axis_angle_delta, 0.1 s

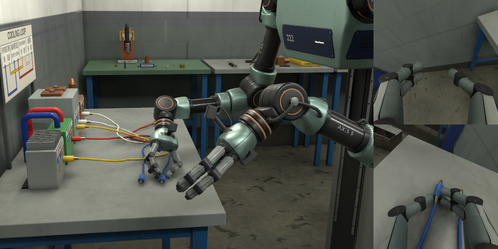R 456 -153 17, 21 77 -60, 94 2 35, 13, tips 0 -14 142, 12 16 145, -12 16 145. L 522 297 179, 81 10 -57, -15 -92 -37, 49, tips 0 34 145, 12 -33 146, -12 -32 146. Base. Camera 722 959 487, -28 -92 -27, -96 29 1

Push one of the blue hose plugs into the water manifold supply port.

right position: 0.1 -0.1 -0.6; rotation: -0.94 -0.03 -0.34 0.4; gripper: 0.0; thumb: 0.0 1.5 -0.7; index: 0.0 -1.3 -0.5; middle: 0.0 -1.3 -0.5
left position: 0.0 0.0 -0.1; rotation: 0.61 0.80 -0.01 0.1; gripper: 4.9; thumb: 0.0 0.0 0.0; index: 0.0 0.0 0.0; middle: 0.0 0.0 0.0
base: 0.0 0.0 0.0
